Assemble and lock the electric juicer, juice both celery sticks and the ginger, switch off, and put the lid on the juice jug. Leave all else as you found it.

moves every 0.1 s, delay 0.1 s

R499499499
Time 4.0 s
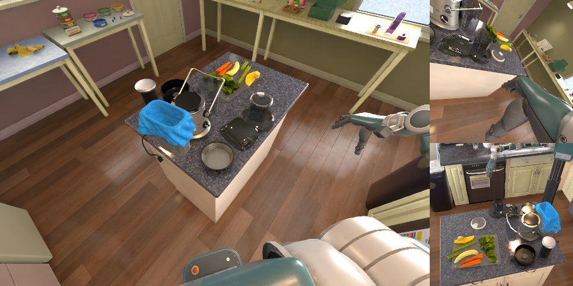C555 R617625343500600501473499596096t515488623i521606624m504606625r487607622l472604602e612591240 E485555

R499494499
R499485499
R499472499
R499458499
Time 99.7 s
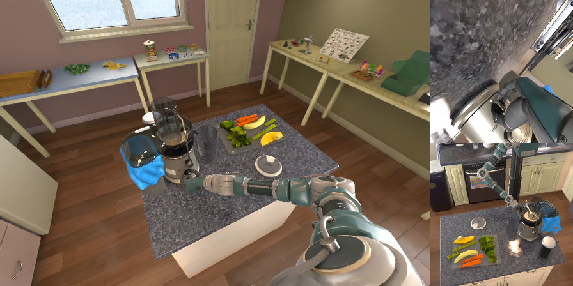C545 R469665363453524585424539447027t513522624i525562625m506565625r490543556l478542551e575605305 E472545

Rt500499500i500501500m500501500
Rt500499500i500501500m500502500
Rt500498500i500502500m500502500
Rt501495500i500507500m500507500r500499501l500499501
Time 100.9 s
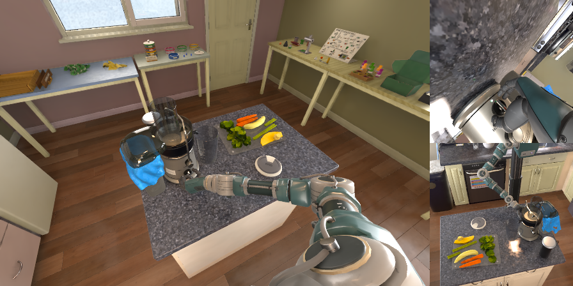C545 R469665363453524585424539448044t514517624i524576625m506576625r490539564l478539559e575605304 E472545

Rr500501501
Rr500501501
R501499496r500501501l501500500
R503499493
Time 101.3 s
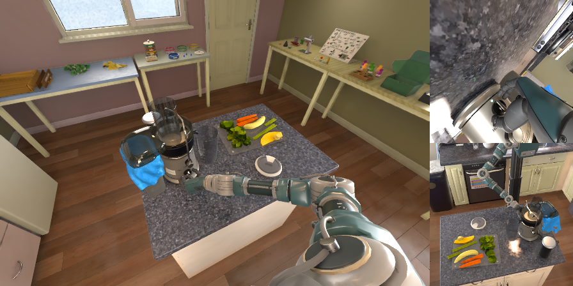C545 R469665363453524585424539448044t514517624i524576625m506576625r490540565l478539560e575605304 E472545

R507499488
R511499483
R512500481
R509500485
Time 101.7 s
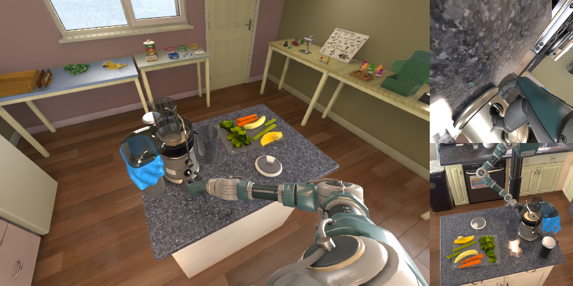C545 R473665357453524585425539448044t514517624i524576625m506576625r490540566l479539560e579606301 E472545

R505499491
hold
hold
hold
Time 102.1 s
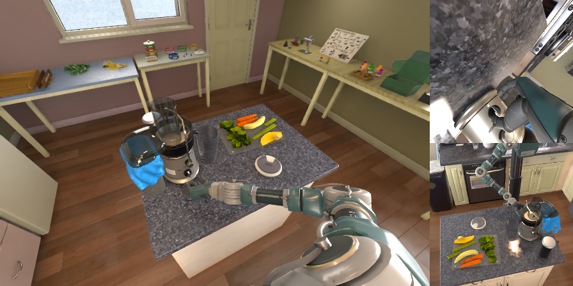C545 R475665355453524585425539448044t514517624i524576625m506576625r490540566l479539560e582606298 E472545

hold
R501494496
R502488494
R504479491
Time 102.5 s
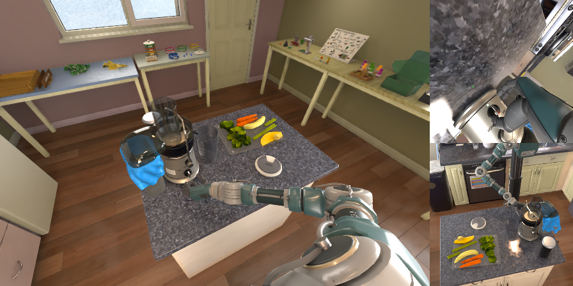C545 R475664354453524585424539448044t514517624i524576625m506576625r490540566l479539560e582606297 E472545

R505471489
R506467488
R505469489
R504476491
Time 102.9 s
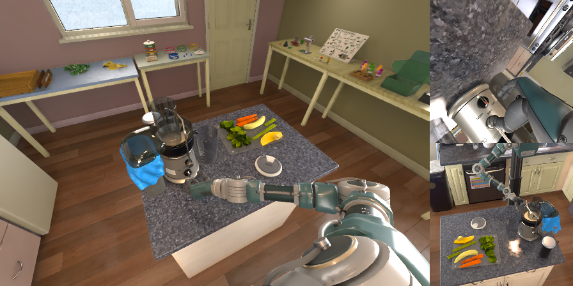C545 R478652350453524585425539448044t514517624i524576625m506576625r490540566l479539560e588600298 E472545

R502483493
R501491496
R500497498
hold
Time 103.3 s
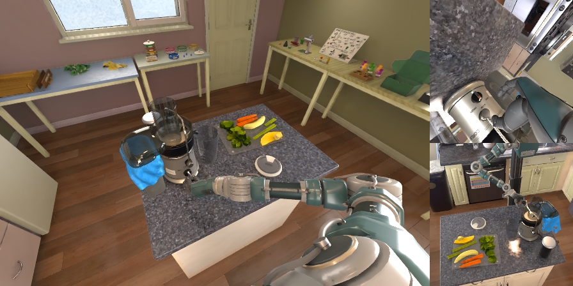C545 R479646348453524585425539448044t514517624i524576625m506576625r490540566l479539560e591595298 E472545

hold
hold
hold
B500498501
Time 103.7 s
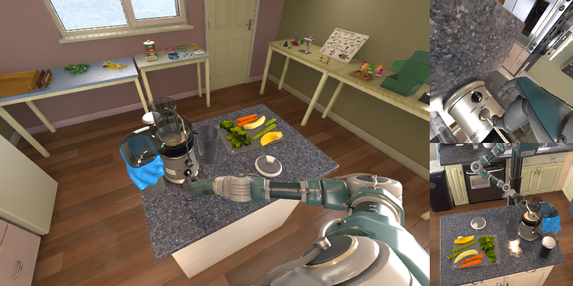C545 R479646348453524585425539448044t514517624i524576625m506576625r490540566l479539560e591595298 E472545

B499494504
B498489507
B498484509
B497479511
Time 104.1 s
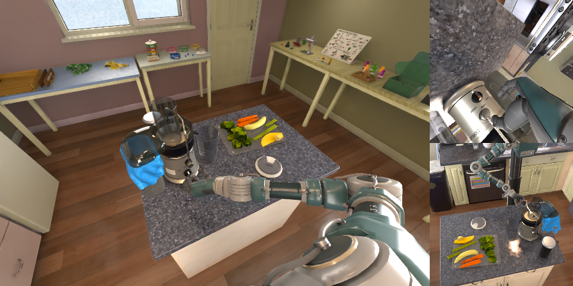C545 R479646348453524585425539448044t514517624i524576625m506576625r490540566l479539560e592595298 E472545

B496475513
B496471516
B496468518
B496464520
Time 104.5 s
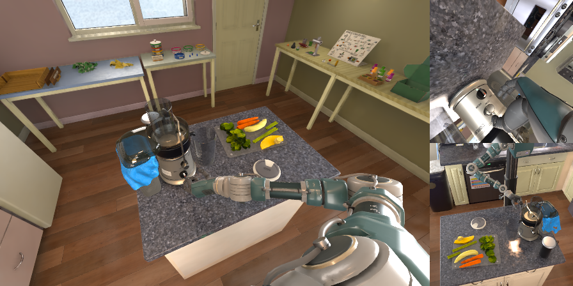C545 R479646348453524585425539448044t514517624i524576625m506576625r490540566l479539560e591595298 E472545

B495461522
B494458524
B494455525
B494453526
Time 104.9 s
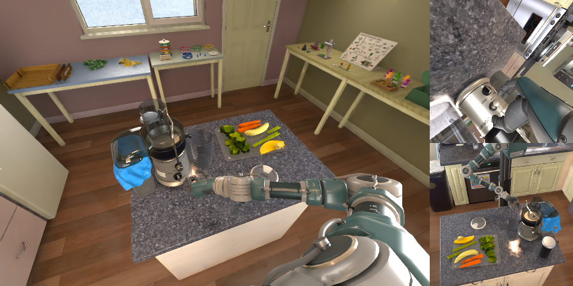C545 R479646348453524585425539448044t514517624i524576625m506576625r490540566l479539560e590595296 E472545

B494451527
B494450528
B494449529
B494448529
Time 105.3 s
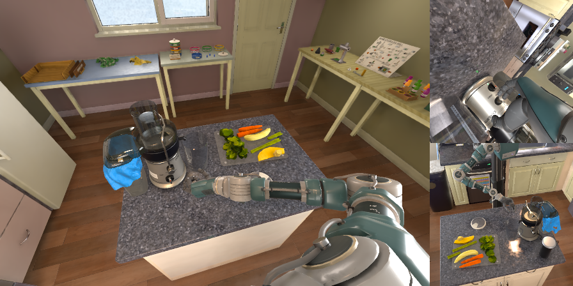C545 R479646348453524585425539448044t514517624i524576625m506576625r490540566l479539560e589595296 E472545

B493448529
B493448528
B494449528
B494450528
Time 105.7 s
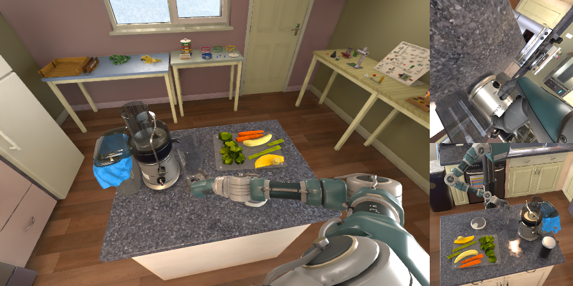C545 R478646348453524585425539448044t514517624i524576625m506576625r490540566l479539560e589595296 E472545

B494452528
B494453526
B495455525
B495458523
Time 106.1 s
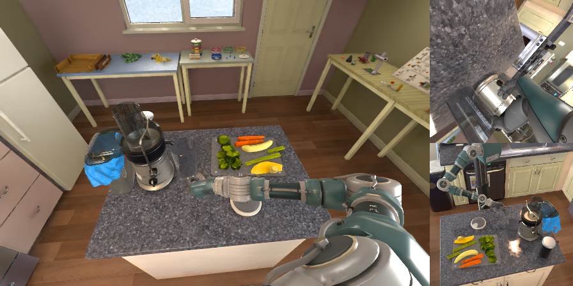C545 R478646348453524585425539448044t514517624i524576625m506576625r490540566l479539560e589595296 E472545

B495462522
B495465520
B495468518
B496472516
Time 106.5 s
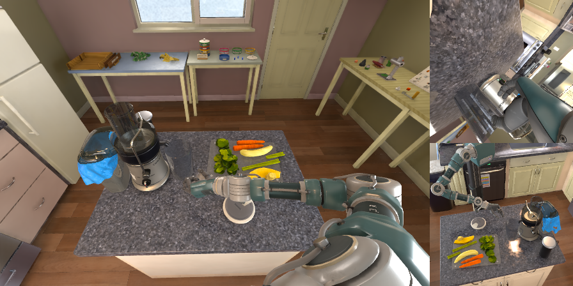C545 R478646348453524585425539448044t514517624i524576625m506576625r490540566l479539560e590595297 E472545

B497476513
B497480511
B498484508
B498489506
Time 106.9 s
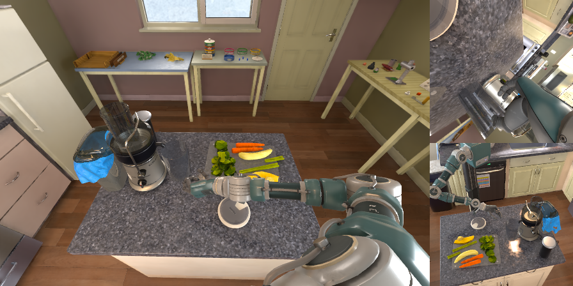C545 R478646348453524585425539447044t514517624i524576625m506576625r490540566l479539560e590595297 E472545

B499494503
hold
hold
hold
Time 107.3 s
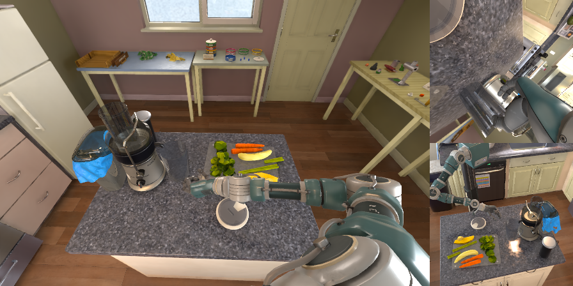C545 R478646348453524585425539448044t514517624i524576625m506576625r490540566l479539560e591595298 E472545

hold
hold
R509497502497506499500
R517494506494511497500t501501500
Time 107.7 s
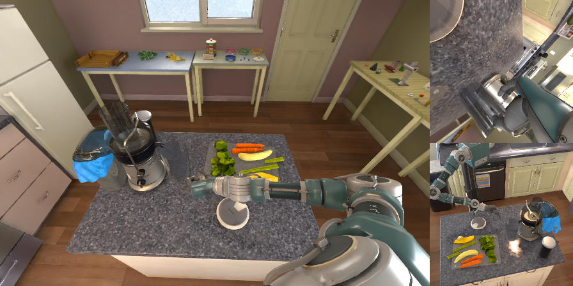C545 R479646348454524585424539448044t514517624i524576625m506576625r490540566l479539560e591595298 E472545

R522493508492514497500
R524494510492516497500
R525496510491517497500
R525495511491517497500
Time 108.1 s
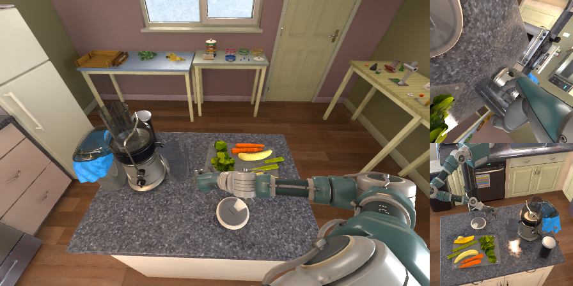C545 R489644353474536590416537461043t515518624i524576625m506576625r490540566l479539560e594592297 E472545

R524495511490517498500m500499500
R524494511490517499500
R525495511491517500500
R525495512491517500500
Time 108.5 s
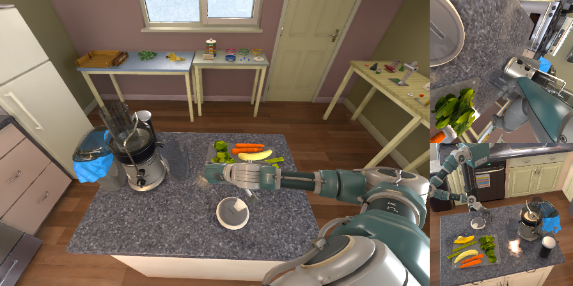C545 R501643358497549587409535477043t515518624i524576625m506576625r490540566l479539560e597587297 E472545

R526496512490517500500
R525496512491517501500
R525499512491517502500
R525501512491516502500
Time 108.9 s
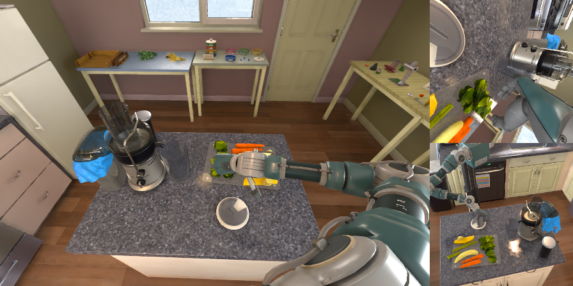C545 R512642363517561577405532496043t515518624i524576625m506575625r490540566l479539560e598583297 E472545

R526502512491516503500t500505500i500498500m500497499l500500499
R526502512491517503500t500501500i500499500m500499500
R526503512491517504500
R526504512492517504500
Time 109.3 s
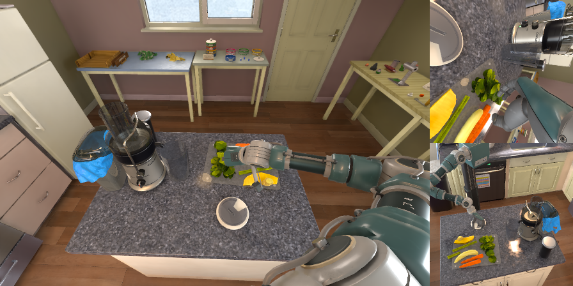C545 R524643369531572562405528515039t515520624i524575625m506574625r490540566l479539559e600579297 E472545

R527505512492516505500l500500501
R527506512492516506500
R527506513493517506500
R526507513493517506500i500501500
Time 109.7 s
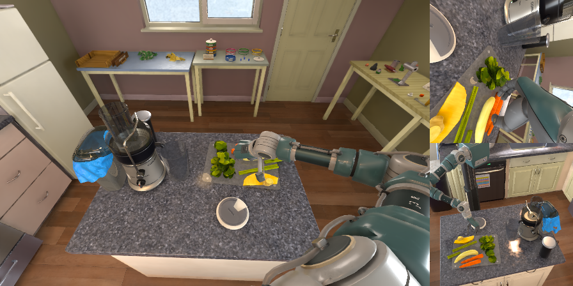C545 R538647375538582542410523537041t515519624i524575625m506574625r490540566l479539560e601575297 E472545

R526507512494517507500i500500501
R527506512494516507500
R528506512494516507500i500499500
R528506512495517508500
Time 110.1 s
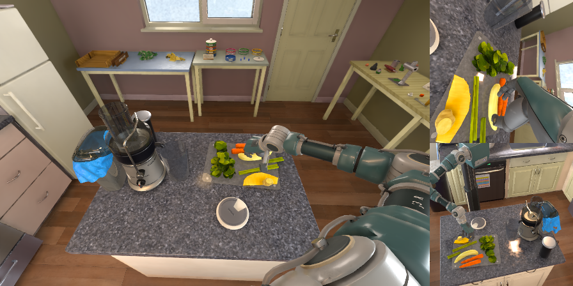C545 R548650379538589527418519554041t515519624i524575626m506574625r490540566l479539560e601575297 E472545

R528507512496517508500
R528506512496516508500
R528507512497516509500
R528507512497517509500
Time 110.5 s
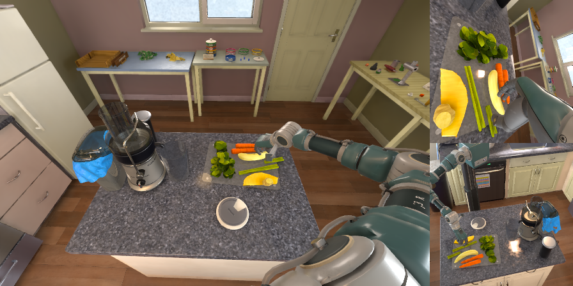C545 R561653385530595511433512573040t515519624i524574625m506574625r490540566l479539560e602574296 E472545

R528507511498517509500t500501500
R527506511499516509500
R528506511499516509500
R528506511499517509500t500499500
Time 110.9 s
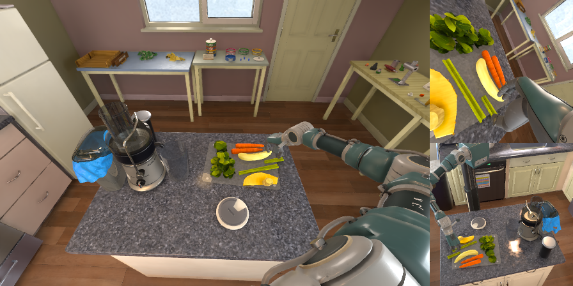C545 R571656390519598503449508586040t515519624i524574625m506574625r490540566l479539560e601576296 E472545

R528506511500517509500t500501500i500499500m500499500
R527507511500516509500
R526509510501515509500t500501500
R522510508502513508500
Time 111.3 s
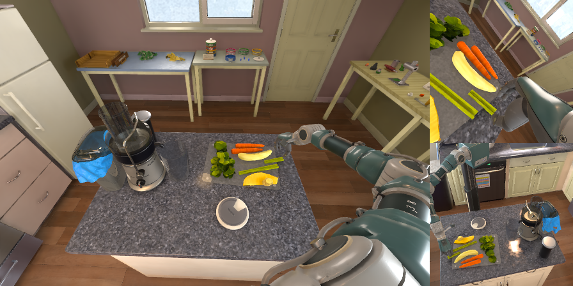C545 R583660395506600499470503595038t515520624i524573625m506574625r490540566l479539560e599580296 E472545

R513507503501508504500
hold
R500498499
R499498498
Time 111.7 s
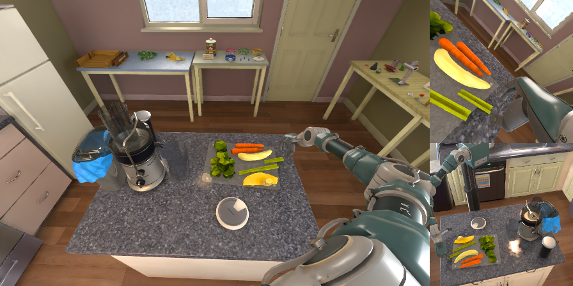C545 R588662397500600500480500598038t515520624i524573625m506573625r490540566l479539560e598584297 E472545

hold
hold
hold
hold
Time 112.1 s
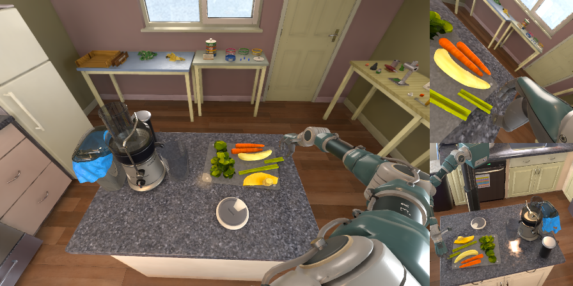C545 R588662397500600500480500598038t515520624i524573625m506573625r490540566l479539560e598584297 E472545

hold
R499498497
hold
hold
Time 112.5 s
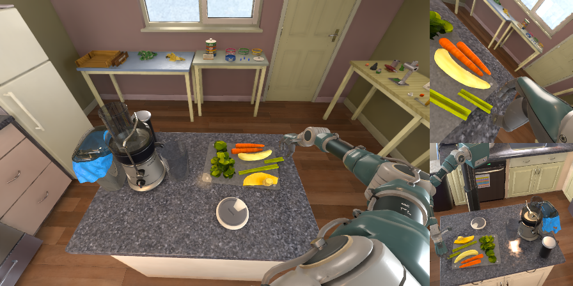C545 R588662397500600500480500598038t515520624i524573625m506573625r490540566l479539560e598584296 E472545

hold
R495507497501501500500
R490516495501502500500
R488524494500502500500
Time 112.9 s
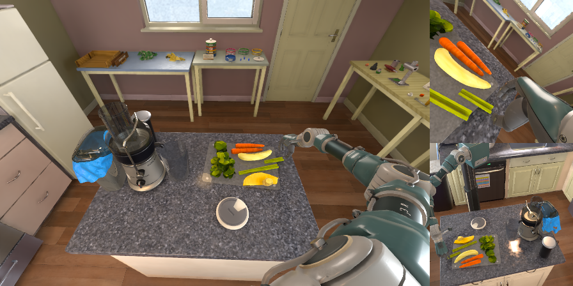C545 R586666396500600500481500598038t515520624i524573625m506573625r490540566l479539560e597585296 E472545

R490526495
R494522497500501500500
R497514497
R499506497
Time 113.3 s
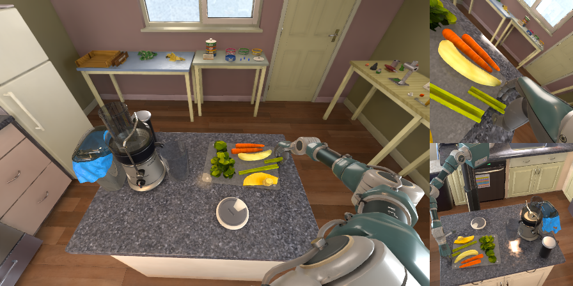C545 R584674395500600500482500598038t515520624i524573625m506573625r490540566l479539560e594591297 E472545

hold
hold
R499500498
hold
